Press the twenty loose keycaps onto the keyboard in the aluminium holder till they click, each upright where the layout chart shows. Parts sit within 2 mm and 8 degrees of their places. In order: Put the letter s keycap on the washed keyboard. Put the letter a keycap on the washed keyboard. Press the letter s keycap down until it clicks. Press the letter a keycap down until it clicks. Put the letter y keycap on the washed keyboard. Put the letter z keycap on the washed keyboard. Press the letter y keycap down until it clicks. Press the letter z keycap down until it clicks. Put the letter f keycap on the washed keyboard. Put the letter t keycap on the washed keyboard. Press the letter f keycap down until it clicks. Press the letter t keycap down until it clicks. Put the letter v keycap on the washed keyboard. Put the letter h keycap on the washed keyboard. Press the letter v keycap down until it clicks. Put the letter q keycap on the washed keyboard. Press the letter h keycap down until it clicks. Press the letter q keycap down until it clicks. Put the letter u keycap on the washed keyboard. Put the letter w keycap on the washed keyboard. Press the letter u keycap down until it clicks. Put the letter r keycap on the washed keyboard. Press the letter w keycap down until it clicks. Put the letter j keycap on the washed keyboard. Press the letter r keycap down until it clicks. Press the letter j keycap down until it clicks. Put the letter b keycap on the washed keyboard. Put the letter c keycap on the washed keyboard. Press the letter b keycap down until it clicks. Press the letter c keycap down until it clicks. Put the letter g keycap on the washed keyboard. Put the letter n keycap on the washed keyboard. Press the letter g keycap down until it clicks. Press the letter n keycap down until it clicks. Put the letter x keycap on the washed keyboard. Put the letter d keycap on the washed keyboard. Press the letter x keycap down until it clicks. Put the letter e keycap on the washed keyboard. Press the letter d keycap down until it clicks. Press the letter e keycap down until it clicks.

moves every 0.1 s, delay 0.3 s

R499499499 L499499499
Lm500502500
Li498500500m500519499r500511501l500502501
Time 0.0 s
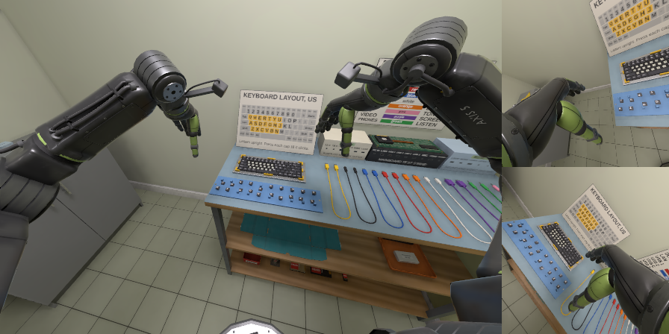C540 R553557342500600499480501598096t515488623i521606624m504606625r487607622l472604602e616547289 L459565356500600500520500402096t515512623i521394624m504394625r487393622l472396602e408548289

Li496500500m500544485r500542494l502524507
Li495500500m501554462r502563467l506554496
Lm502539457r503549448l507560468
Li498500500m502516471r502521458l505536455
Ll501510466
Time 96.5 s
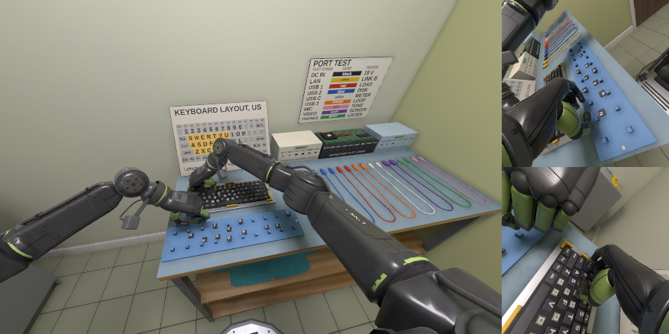C540 R454627356500600500402500481013t517527608i517566608m507544566r490542558l478541552e534577315 L455620321500600500402500480011t518471606i517434608m507457574r490460566l478461559e383578262

Rm499501503r500500502
R503498499501500499500r500500502
R513497502506500496500m500500501l501500502e513493505
R521497504510499494500e521493507
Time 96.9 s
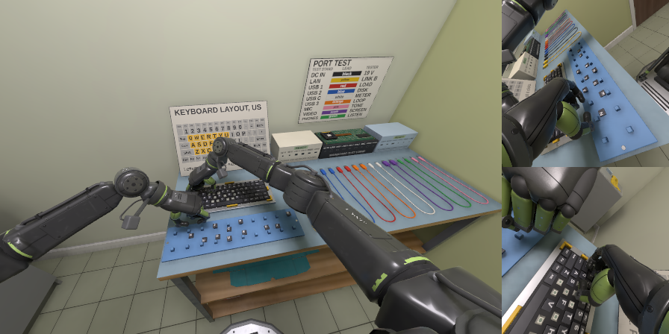C540 R454626356500600500402500481014t517526607i517568607m507543573r490540565l478540556e534576315 L455620321500600500402500480011t518471606i517434608m507457574r490460566l478461559e383578262

R517501502507499496500
R507505500l500500501
R501506499l500499501
R500506499
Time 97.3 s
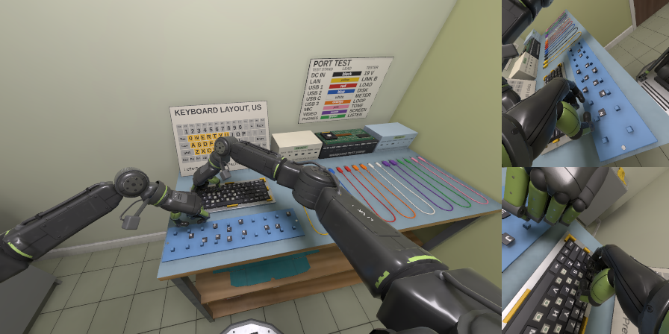C540 R459626357506599509402508480014t517527607i517568607m506543574r490540566l479540559e540574317 L455620321500600500402500480011t518471606i517434608m507457574r490460566l478461559e383578262

R502508499500500499500
R503510499
Ri499503503
Ri499503504
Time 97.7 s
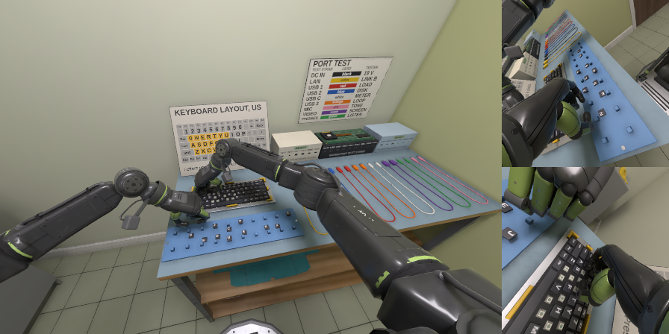C540 R460627358506599510402508480013t517527607i518566606m506543574r490540566l478539560e541575317 L455620321500600500402500480011t518471606i517434608m507457574r490460566l478461559e383578262

Ri499504505
hold
Ri499505506
R503510499i498506506
R504511499
Ri498507506
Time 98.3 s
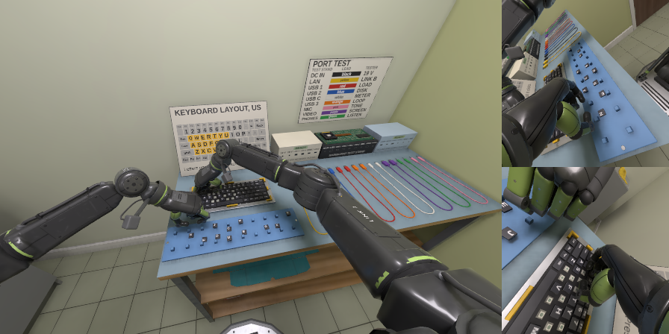C540 R460628358505599510402507480013t517527607i518565605m506543574r490540566l478539560e540576317 L454620321500600500402500480011t518471606i517434608m507457574r490460566l478461559e383578263

Ri498508506
hold
hold
R502500499 L490499498
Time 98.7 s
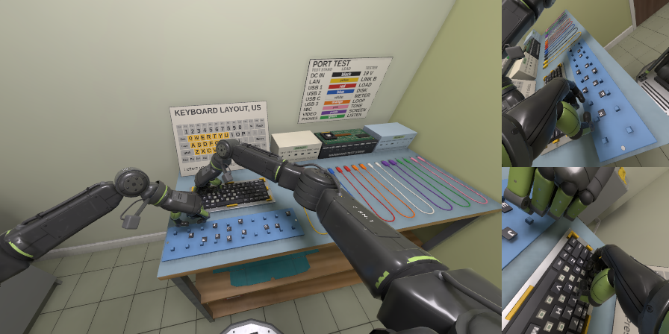C540 R460628358505599510402507480013t517527607i518566607m506543574r490540566l478539560e540576318 L454620321500600500402500480011t518471606i517434608m507457574r490460566l478461559e383578263

R504490497t500501500i499503503 L480499496
R513487491500501499500t500504499i500497499m500500499r500500499l501500499 L475499494
R526489482499501500500t500501500i501496497m499500500r500501500l501500500 L476499493
R541492471498500501500 L485498495
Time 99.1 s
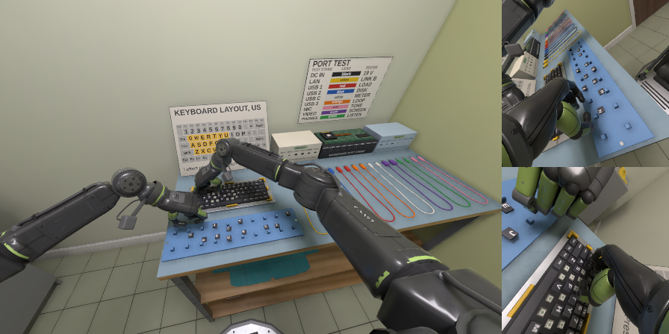C540 R460627358506599510402508480015t517527607i517569610m506543574r490540566l478539560e540576317 L451619321500600500402500480011t518471606i517434608m507457574r490460566l478461559e382578261

R549493463497500502500t500499500m500500501e563505495 L494498497
R545496459497500502500
R535498456497500502500i500499500 L500499499
R521500453496500502500
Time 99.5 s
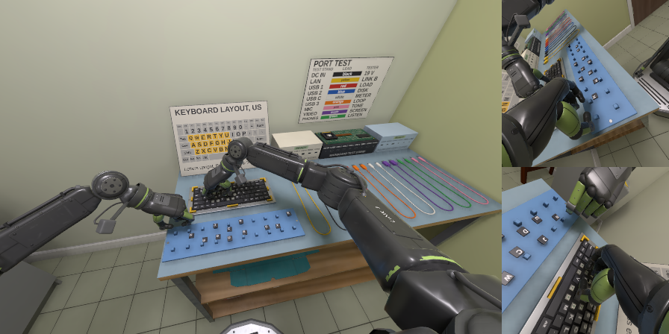C540 R473623348506600508402507481012t517528607i517566608m506543574r490541566l479539559e557577318 L443619319500600500402500480011t518471606i517434608m507457574r490460566l478461559e379577255

R510501452496500502500
R501502455496501501500
R497503461497501501500e504503497
R495503470498500501500
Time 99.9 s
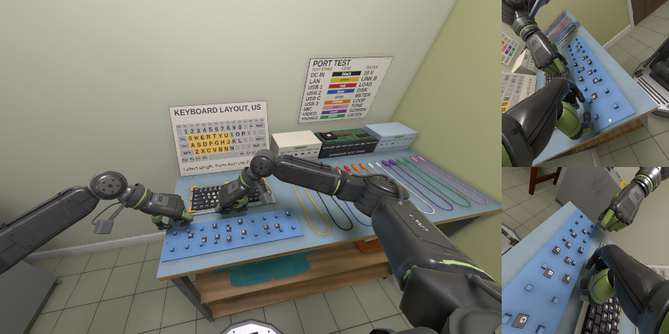C540 R486622328502600504402503481011t517528606i517566608m506543575r490541566l479539560e578579313 L442619318500600500402500480011t518471606i517434608m507457574r490460566l478461559e378577254

R496502479
R497502488499500501500
R499501495
hold
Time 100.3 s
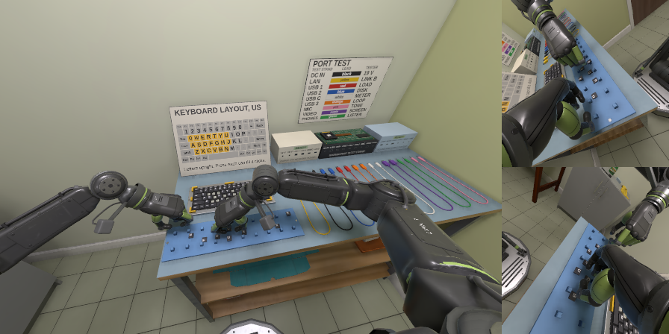C540 R484624313501600501402501481011t517528606i518566608m506543575r490541566l479539560e582581311 L442619318500600500402500480011t518471606i517434608m507457574r490460566l478461559e378577254

hold
R501499499
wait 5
R500503500
R500506500
R500507499
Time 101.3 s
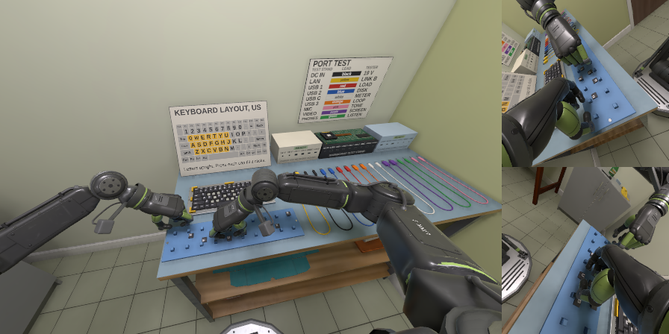C540 R484624311500600500402500481011t517528606i518566608m506543575r490541566l479539560e582582311 L442619318500600500402500480011t518471606i517434608m507457574r490460566l478461559e378577254

R501506499t500505500i500495500
R501503500
R501501500500500500500i500495500
Ri501495500
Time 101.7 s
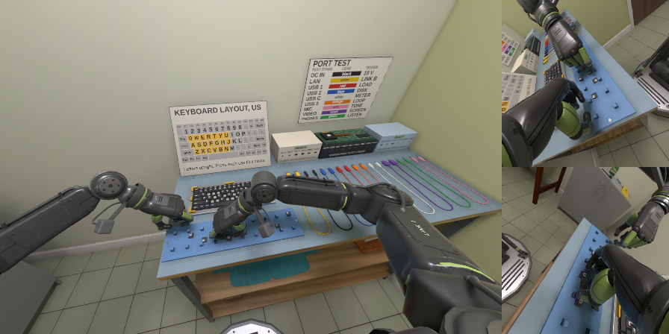C540 R484627311500600500402500481011t517528606i518566608m506543575r490541566l479539560e582583310 L442619318500600500402500480011t518471606i517434608m507457574r490460566l478461559e378577254

Rt500501500i500495500
Rt500502500i500500499
Rt500499500i500498499
Rt501502498i501496497m500500498r500500498l500500499
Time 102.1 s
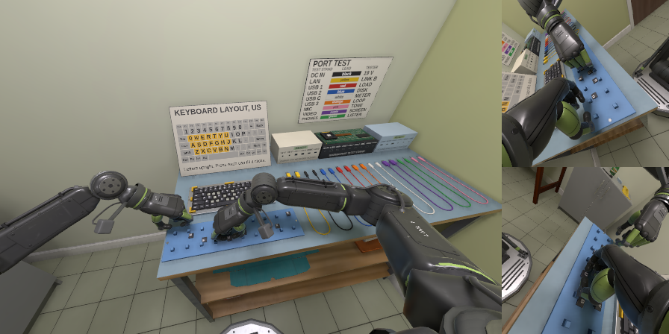C540 R484628311500600500402500481004t517533606i518560608m506543575r490541566l479539560e582584310 L442619318500600500402500480011t518471606i517434608m507457574r490460566l478461559e378577254

Rt501504498i501493497m500500497r500500497l500500497
R501498499t501504498m500500497r500500497l501500497
R501497499i501493497m500500497r500500497
R501495499m500500497r500500497l501501497
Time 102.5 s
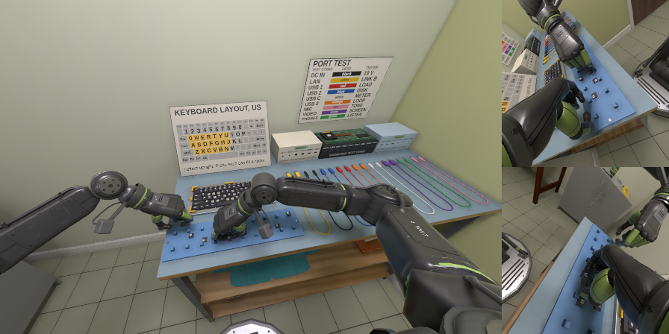C540 R484628311500600500402500481003t517533606i518560608m506543574r490541566l479539559e582584310 L442619318500600500402500480011t518471606i517434608m507457574r490460566l478461559e378577254

R501494500t500505497m500500497r500500497
R501493500m500500497r500500497l500500498
R501493499m500500497r500501497l500500498
R500494499
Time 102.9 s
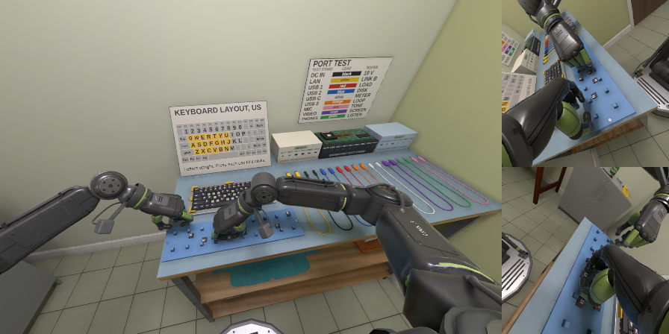C540 R484627311500600500402500481003t518533606i518559608m506543570r490540562l479539556e582583310 L442619318500600500402500480011t518471606i517434608m507457574r490460566l478461559e378577254

R500495501m500500497r500501498l500501498
R500495512
R500495527m500501498r500501498l500501499
R500495543
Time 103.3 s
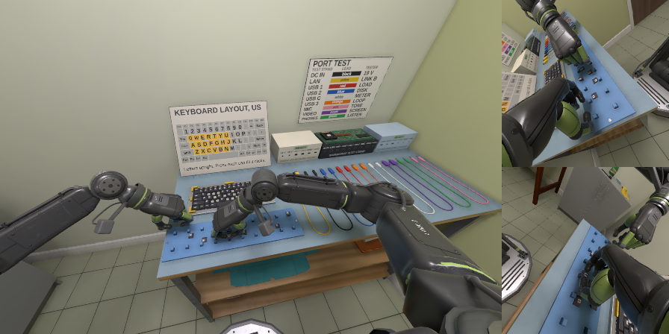C540 R484624311500600500402500481003t518533606i518559608m506543566r490541558l479540553e581582311 L442619318500600500402500480011t518471606i517434608m507457574r490460566l478461559e378577254

R499495555 L502499500
R499497560500499500500 L514500502
R499499560 L528501505e510500518
R500502554 L544502508e518503528
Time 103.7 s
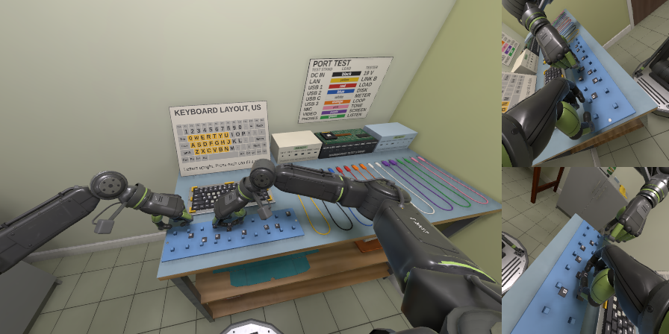C540 R483623323500600500402500481004t518533606i518559608m506544564r490542556l478541551e579581312 L442619319500600500402500480011t518471606i517434608m507457574r490460566l478461559e378577255

R500503546 L556503510
R501504534 L562503511
R501504523 L561501511
R500502512 L555501509
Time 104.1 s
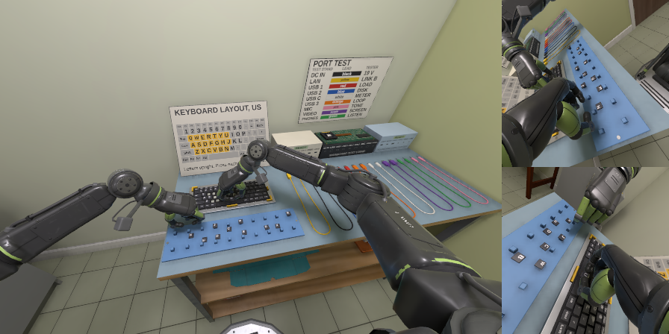C540 R483623349500600499402500480004t518533606i518559608m506544564r490542556l478541551e568579316 L454620321500600499402500480011t518471606i517434608m507457574r490460566l478461559e383577262

R500501505 L547501507
L535501505
L523502504
L513502502e509498506
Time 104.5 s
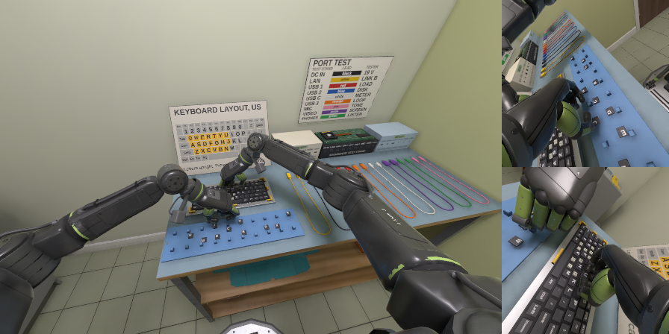C540 R482625360500600500402500480004t518533606i518559608m506544564r490542556l478541551e560578317 L479622326500600499402499480011t518471606i517434608m507457574r490460566l478461559e398581277

Le504498503
L501499499
hold
hold
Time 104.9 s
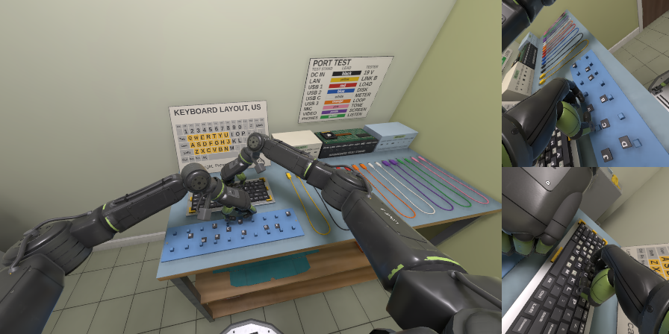C540 R482625361500600500402500481004t518533606i518559608m506544564r490542556l478541551e559578317 L491623328500600499402499480011t518471606i517434608m507457574r490460566l478461559e406582283

hold
hold
hold
R499499499
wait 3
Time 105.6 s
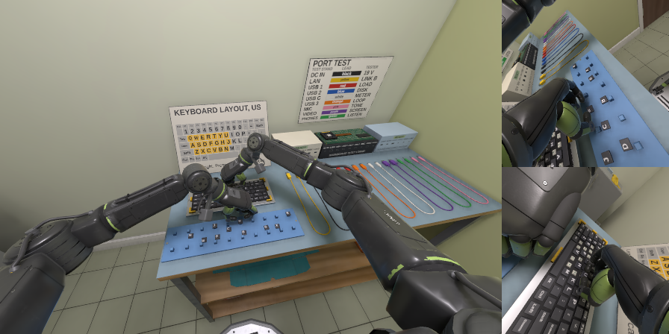C540 R482625361500600500402500481004t518533606i518559608m506544564r490542556l478541551e559578317 L491623328500600500402500480011t518471606i517434608m507457574r490460566l478461559e406582283

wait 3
R499501499 L500503499500501500500
R498503499 L499507499
R499503498500499500500 L499507499500501500500
R500502499t499504498i501495498m500501499r500501499l500501500 L499505499t500495500i501505500
R500501499t500501499i501498499m500500499r500501500 L501503499
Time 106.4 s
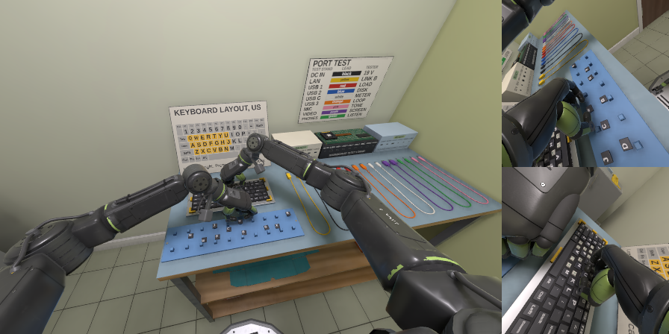C540 R482626361500600500402500481004t518533606i518559608m506544564r490542556l478541551e559578317 L491625328500600499402500481011t518471606i517434608m507457574r490460566l478461559e406582283

Rt500499500i500501500m500499500r500499500l500499500 L501502499i501505500
Rt500496502i499503500m500499501r500499500l500499500 L500500499i500505500
Rt500494502i499506500 Lt500499500i500505500
R500497499t500494500i499508499m500500505r500499504l500500503 Lt500502499i500501499
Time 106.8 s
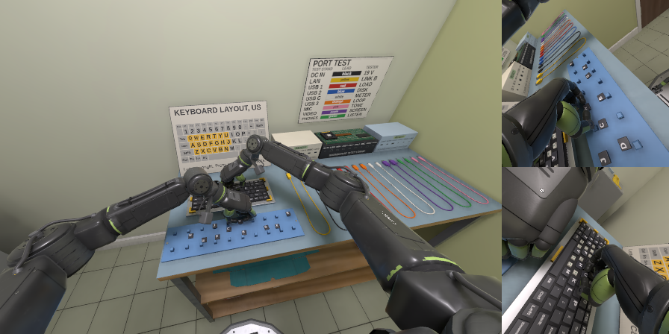C540 R481627361500600500402500480004t518533606i519559608m506545563r490543556l478542551e558578317 L491627328500600499402500482005t518467606i518439608m507457574r490460566l478461559e407583282

R500495499m500500506l501499503 Lt500499498i500502498m500500498r500500498l500500499
R500495499t500499499i500502500m500499507r500499507l501499506 Lt500496497i501504496m500500497r500500497l501500497
Rm500500506 Li501505497m500500497r500500497
Rr500500504l500499504 Lt500495498i501507497m500500497r500500497l501499497
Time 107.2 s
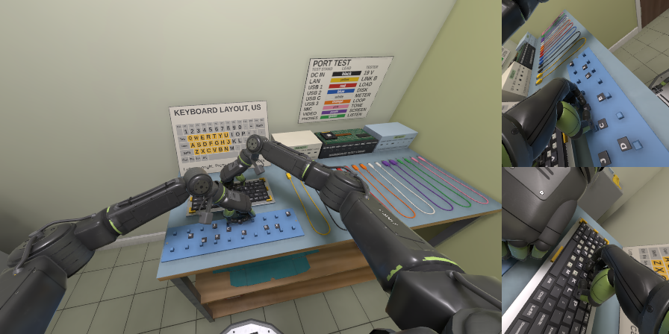C540 R481627361500600500402500480014t518526607i517567608m506544566r491541558l478541553e558578317 L491627328500600499402500482004t518468606i518441608m507457574r490460566l478461559e407584282

Rl500500502 Lm500500497r500500497
R502498499501500499500m500500501r499500502 Lm500500497r500500497l500500498
R511497502506500496500l500500501 L500498499m500500497r500500497l500500498
R519497504510500494500r500500501e518491501 L500497499
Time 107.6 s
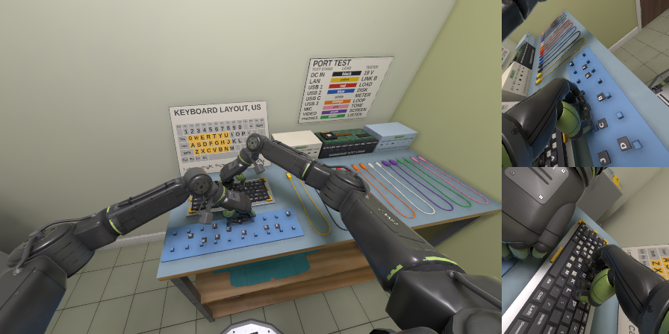C540 R481626361500600500402500480014t518526607i517567608m506544573r491540565l479539558e558578317 L491627328500600499402500482003t518467606i518441608m507457570r490460562l479460556e407584282

R515501503507500495500 L500495499m500500497r500499497l500499498
R506505500 L500494499
R501507499 L500493499
R500507499 L500493499m500499498r499499499l500499499
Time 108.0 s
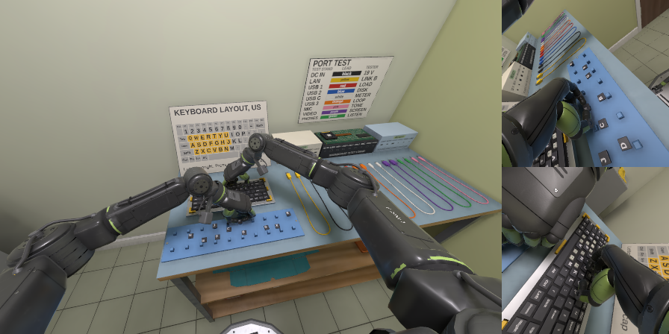C540 R487626363506599509402508480014t518526607i517567608m506543574r490540566l478539560e563576317 L491627328500600499402500482003t518467606i518441608m507457567r490460559l479460553e407583282

R501509499 L500494499
R502510499i499502502 L500496500
R503510499500500499500 Lm500499499r500498499l500500499
Ri499504504
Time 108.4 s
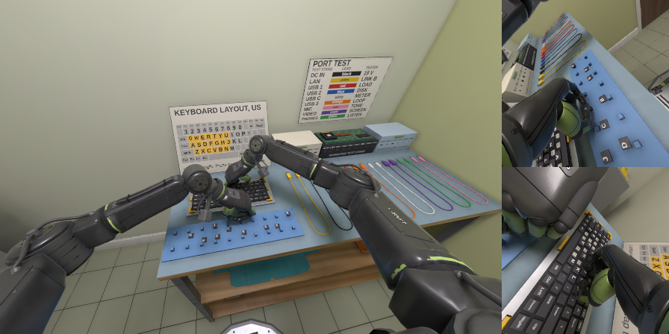C540 R487627363506599510402508480013t518526607i518566606m506543574r490540566l478539560e564576317 L491624328500600499402500482004t518467606i518441608m507456564r490459557l478458552e407582283

hold
Ri499505504
R503507499i499505505 L497499500
R502498499i498506505 L479498502
R503489498t500501500i499504504 L459496505
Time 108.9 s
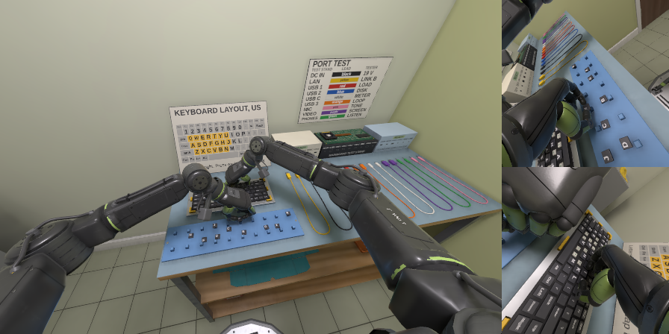C540 R487628363505599510402507480013t518526607i518565605m506543574r490540566l478539560e564577317 L491623328500600499402500482004t518467606i518441608m507455563r490457556l478458551e407582283

R509487493t500504499i500498499r500500499l501500499 L446496509
R519489486499500500500t500506498i501493496m500500497r500500497l501500497 L441496513
R532492478498500501500t500507497i501492496 L447496516
R541494473497500502500t500499500i500499500m500500501r500500501l500500501 L457497519e491492495
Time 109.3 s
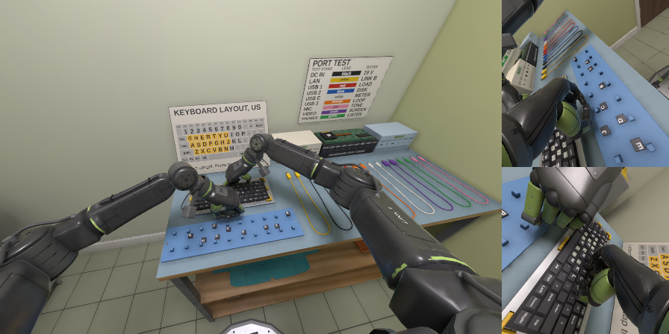C540 R488625362506599510402508480015t518527607i517570610m506543574r490540566l478539560e564576317 L479622330500600500402500482004t518467606i518441608m507455563r490457556l478458551e401581279

R546496472497501502500t500499500i500499500m500500501r500500501l500500501 L468499522
R546498472496501502500t500496502i500503502m500500502r500500502l500500502e547499478 L476499525500499501500
R545500471496500502500i500502501e545497475 L486501526
R545501471496500502500 L494502527
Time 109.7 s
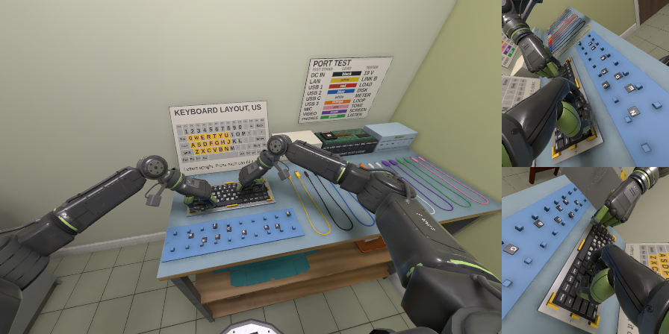C540 R503622353505600508402506480007t518531605i518563607m506543573r490540565l479539558e580576313 L457621338500600500402500481004t518467607i518441608m507455562r490457556l478458551e393579274

R540501475497500502500 L504503526
R534503479497500502500 L510503523
R525503484 L513504518
R517503488 L513503513
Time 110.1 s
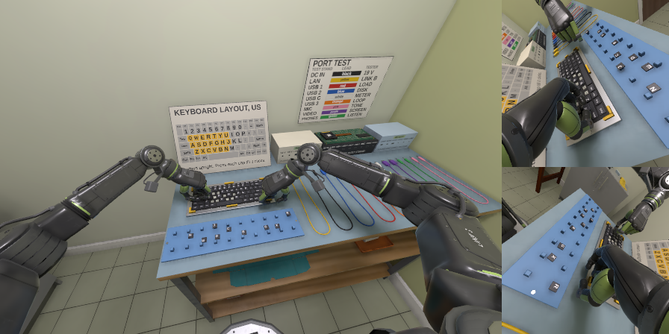C540 R523623340502600503402502481011t518529606i518565608m506543574r490540566l479539559e601576301 L451622350500600499402500481004t518467607i518441608m507455562r490457556l478458551e398578279

R509501493499500500500 L509502507
R504500497 L505501503
L503500500
L501499499
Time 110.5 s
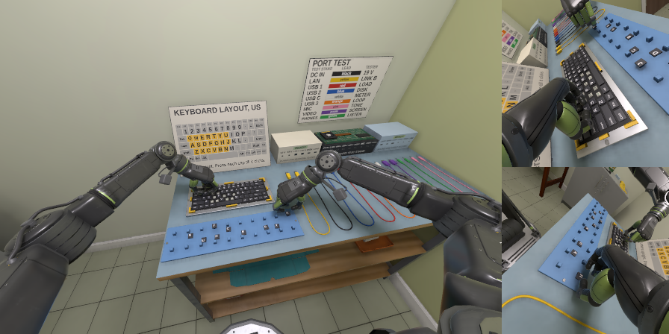C540 R532624334500600501402500481011t518529606i518565608m506543574r490540566l479539559e610574292 L457624358500600499402500481004t518467607i518441608m507455562r490457556l478458551e408577286

R499499498
hold
hold
Lt500494496i501506497
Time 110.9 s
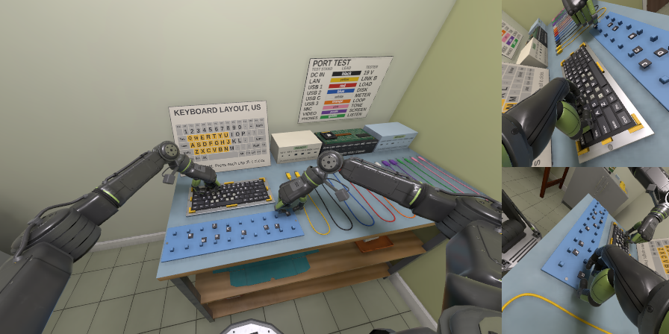C540 R533624334500600500402500481011t518529606i518565608m506543574r490540566l479539559e611574292 L458625358500600500402500481004t518467607i518441608m507455562r490457556l478458551e410577287

L498499499
hold
hold
hold
hold
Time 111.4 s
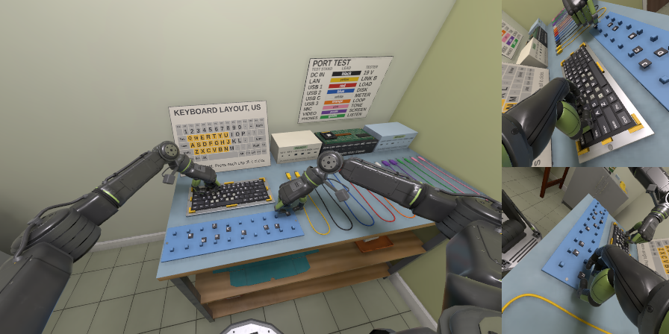C540 R533624334500600500402500481011t518529606i518565608m506543574r490540566l479539559e611574291 L458625358500600500402500481004t518467606i518441608m507455562r490457556l478458551e410577287

hold
hold
hold
hold
R499499499
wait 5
R499501499500501500500 L499500498
R498504500 L498502498500501500500
R499506499500501500500 L498502499
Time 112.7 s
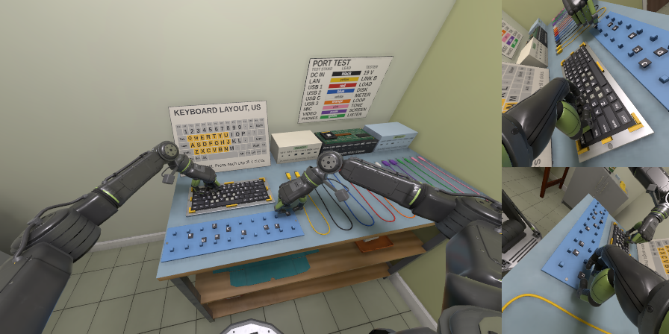C540 R533624334500600500402500481011t518529606i518565608m506543574r490540566l479539559e611574292 L458625358500600500402500481004t517467606i518441608m507455562r490457556l478458551e410577286

R499505499t500505500i500495500 L500501499t500496498i501505498
R500503499 L500501499t500499499i500502499
R499501499i500495500 L499501499t500501500i500499500
Ri501495500 L499500499t500504502i500497500
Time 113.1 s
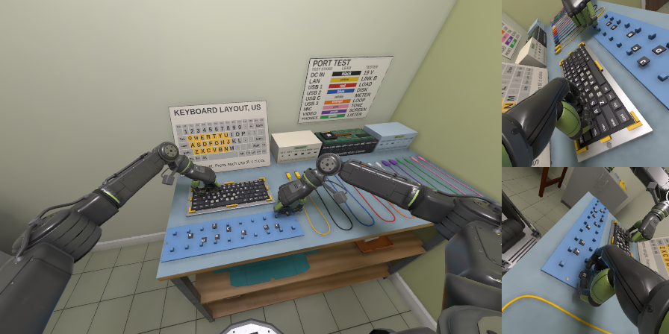C540 R533627334500600500402500482010t518529606i518565608m506543574r490540566l479539559e611575291 L458626358500600499402499482004t517467606i518441608m507455562r490457556l478458551e410577286

R499499499t500501500i501495500 Lt500506502i499494500
Rt500498499i500499499 L499496499t500506500i499493500m500501505r500502504l501502504
Rt500501498i500498498m500500499r500500499l500500499 L499495499t500506500m500502507r500501504l500501503
Rt501504497i501496497m500500497r500500497l500500497 L500495499t500503499m500502507r500502507l501502506
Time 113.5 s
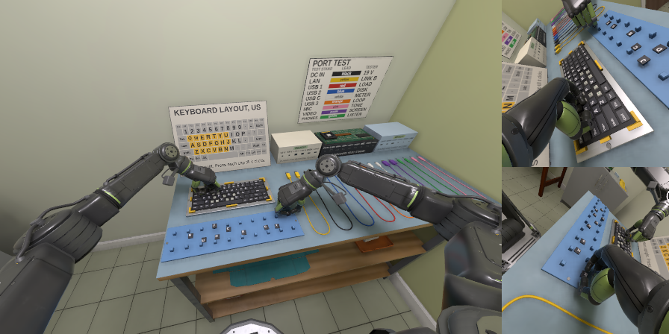C540 R533628334500600500402500482003t517533607i518559608m507543574r490540566l479539559e611575291 L458626358500600499402499482007t517469607i518438608m507455562r490457556l478458551e410578287

Ri501495497m500500497l501500497 Lt500500499m500500506r500500504l500501503
Rt501504499i501495498m500500497r500500497l501501497 Lt500499500m500500505r500499503l500500503
Rt499498502i499502502m500500499r500500499l501500500 Lr500500502l500500502
Rt499502503i500498503m500500504r500500503l500500503
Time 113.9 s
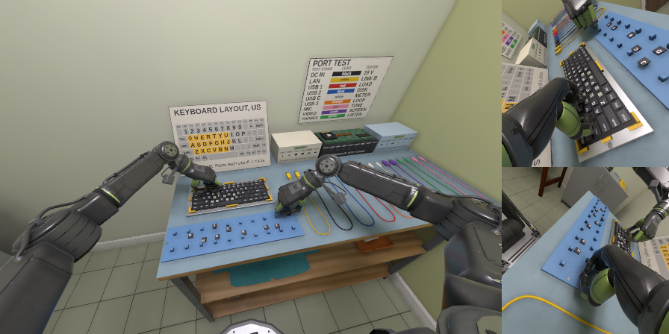C540 R533628334500600500402500482000t518535604i519556606m507543572r490540564l479539557e611575291 L458625358500600499402499482015t517475607i517433608m507457570r490459562l478461556e410577287

Rt499502502 Ll501500501
Rt500503500i501496500 Lr500501501l501500501
Rt500500499i500499499l500500501
Rt500503498i500497498m500500499 L499498499r500501501
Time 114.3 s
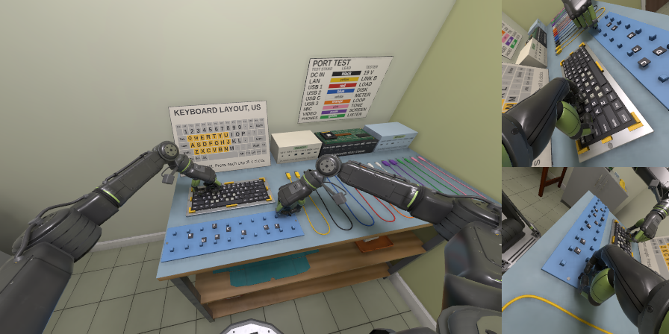C540 R533628334500600500402500482000t518537606i519554608m507543572r491540564l479539558e611575291 L458625358500600499402499482014t518474607i517432608m507457574r490459564l478461558e410577287

R499499498t501505497i501495497m500500497r500500497l500500498 L499497498r500500501
Rt501506497i501495497 L499497498501500499500
Rm500500497r500500497l501500497
Rt501507497i501494497m500500497r500500497l501501497
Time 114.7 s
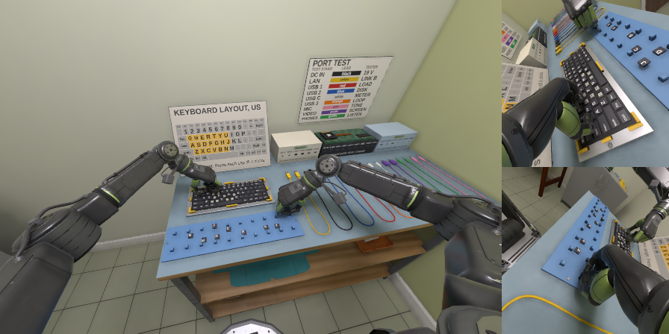C540 R533628334500600500402500482000t517537606i519553608m507543574r490540566l479539559e611575291 L458625358500600499402499482014t518474607i517432608m507457574r490460565l479461559e410577287

R499499499m500500497
Rm500500497r499500497l500500498
Rm500500497r499500497l500500498
hold
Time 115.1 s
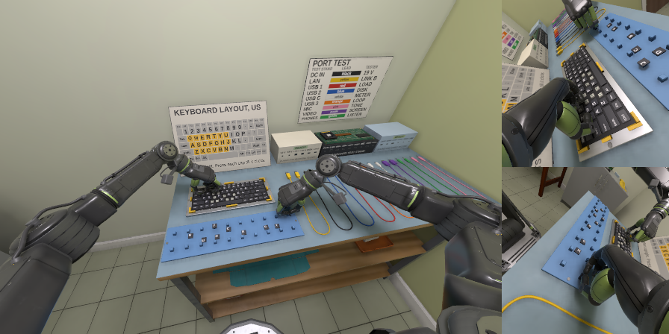C540 R533628334500600500402500482000t517537606i520553608m507543569r491540561l479540555e611575291 L457624358500600500402500482014t518474607i517432608m507457574r490460566l479461559e409577286

Rm500500497r500501498l500501498
hold
hold
Rm500501498r500501499l500501499
hold
